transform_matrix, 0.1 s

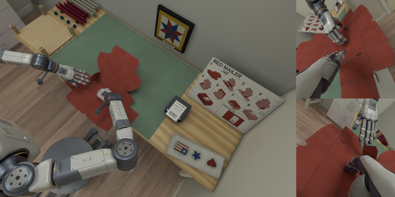R 510 -88 816, 5 1 -100, 11 99 2, 81, tips 12 -4 124, 21 92 125, 4 92 125, -12 95 122, -27 94 107. L 495 156 849, 28 9 -96, -33 94 0, 30, tips 55 -104 74, 27 -144 97, 5 -155 100, -18 -145 97, -40 -122 87. Base. Camera 313 -511 1837, 34 20 -92, 60 -80 5
right matrix: -0.993 0.108 0.052 0.510 0.109 0.994 0.010 -0.088 -0.051 0.016 -0.999 0.816; gripper: 0.081; thumb: 0.012 -0.004 0.124; index: 0.021 0.092 0.125; middle: 0.004 0.092 0.125; ring: -0.012 0.095 0.122; little: -0.027 0.094 0.107
left matrix: -0.902 -0.332 0.277 0.495 -0.319 0.943 0.094 0.156 -0.292 -0.004 -0.956 0.849; gripper: 0.030; thumb: 0.055 -0.104 0.074; index: 0.027 -0.144 0.097; middle: 0.005 -0.155 0.100; ring: -0.018 -0.145 0.097; little: -0.040 -0.122 0.087
base: 0.000 0.000 0.000

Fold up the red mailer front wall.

right matrix: -0.993 0.108 0.038 0.508 0.109 0.994 0.003 -0.090 -0.037 0.008 -0.999 0.799; gripper: 0.078; thumb: 0.015 0.001 0.125; index: 0.021 0.093 0.125; middle: 0.004 0.094 0.125; little: -0.027 0.095 0.106
left matrix: -0.897 -0.426 0.121 0.455 -0.426 0.904 0.023 0.185 -0.119 -0.032 -0.992 0.850; gripper: 0.029; index: 0.027 -0.144 0.096; middle: 0.005 -0.154 0.101; little: -0.040 -0.123 0.085
